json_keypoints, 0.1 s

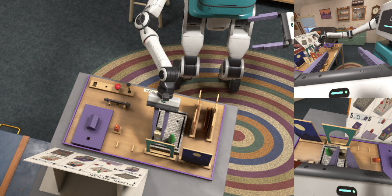R 749 -290 97, 65 -13 -75, -18 -98 1, 28. L 364 82 295, 6 -98 -21, -99 -8 7, 128. Base. Camera 1368 -264 1550, -47 -5 -88, -7 100 -2
{"right": {"points": [671.2, -274.3, 186.4, 753.7, -266.4, 96.4, 744.9, -313.1, 96.9]}, "left": {"points": [357.3, 199.1, 320.3, 290.9, 76.3, 300.8, 438.0, 87.6, 289.9]}, "base": [0.0, 0.0, 0.000]}

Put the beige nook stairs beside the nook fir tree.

{"right": {"points": [678.2, -266.2, 174.5, 758.4, -270.8, 84.7, 754.7, -290.9, 84.8]}, "left": {"points": [357.1, 199.0, 320.4, 290.6, 76.2, 301.0, 437.8, 87.4, 290.2]}}
